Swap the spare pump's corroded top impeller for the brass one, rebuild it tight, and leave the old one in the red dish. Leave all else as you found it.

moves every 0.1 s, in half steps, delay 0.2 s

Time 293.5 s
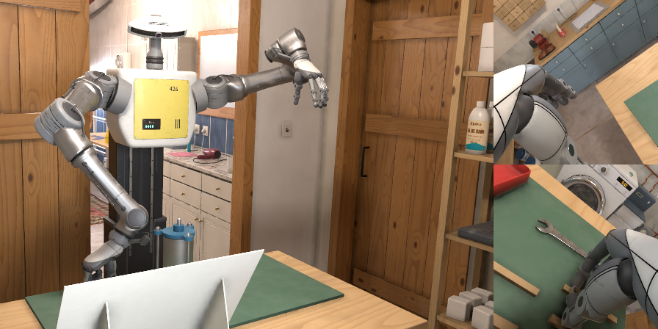C510 R400657594500600500418500442001t518538622i519562624m507549567r489547560e369539608 L546523695500600500444500583104t509510633i525388635m507387635r489387631e551494801

hold
Rt500499500i500501500
Rt500499500i500501500
Rt499495500i499505500
Rt499494500i499506500m500499505r500498505
Rt499496500m500498508r500497507
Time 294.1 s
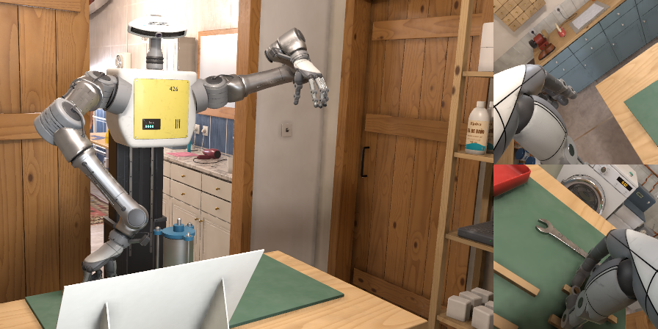C510 R400657594500600500418500442004t517536622i519564624m507549567r489547560e369539608 L546523695500600500444500583104t509510633i525388635m507387635r489387631e551494801

Rm500499509r500497508
R499488502m500500507r500499506
R499464502m500500505r500499504
R503438503500516500500
R510414508500546500500
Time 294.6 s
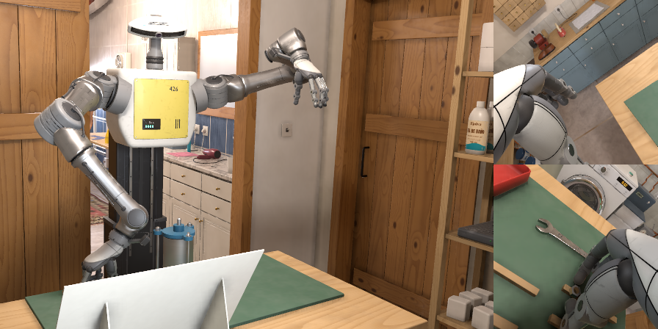C510 R400656595500600500418500442011t516531622i518570624m507547577r489544568e369539608 L546523695500600500444500583104t509510633i525388635m507387635r489387631e551494801

R514398514500574500500r500500501
R520388516502592501500
R524386517502598501500e497466497
R524386517502600501500e488468498
R525388519503600499500e479470499
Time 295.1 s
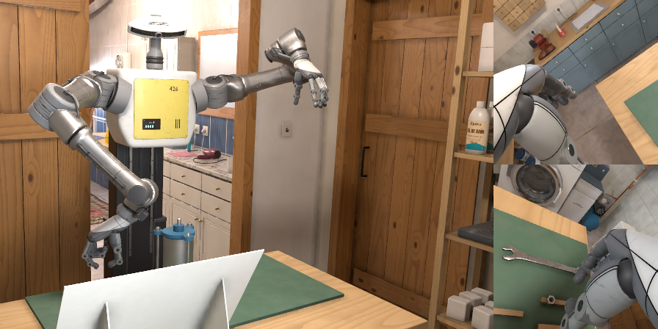C510 R403634597500600499401500485011t516531622i518570624m507547580r489543571e366529607 L546523695500600500444500583104t509510633i525388635m507387635r489387631e551494801

R528390523503600499500e479472499
R541400529503600499500
R558414540503600499500
R573438551503602499500
R585464560503600499500
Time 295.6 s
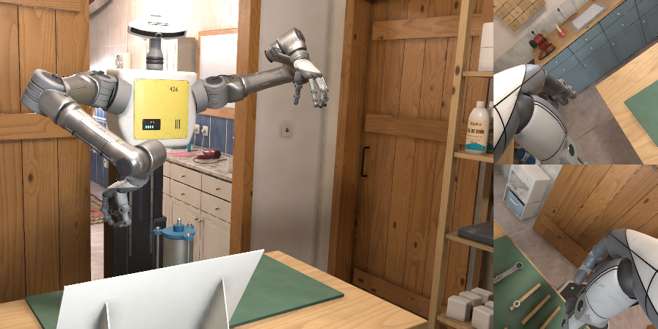C510 R410608601500600499420501560011t516531622i518570624m507547580r489543571e360520607 L546523695500600500444500583104t509510633i525388635m507387635r489387631e551494801

R594484565503600499500
R596494566503600497500e494516500
R595498568501602496500e492508499
R595496568501602496500
R591500566501598496500
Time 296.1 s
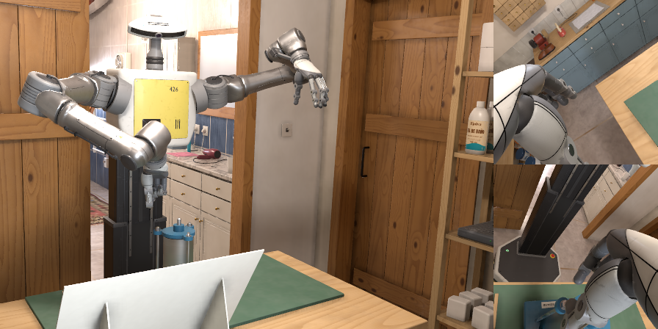C510 R434597617498600499506501600011t516531622i518570624m507547580r489543571e358521607 L546523694500600500444500583104t509510633i525388635m507387635r489387631e551495801

R585508560500592494500
R566518549500580494500
R537528528502560494500
R513530511501538496500
R501518503499518496500
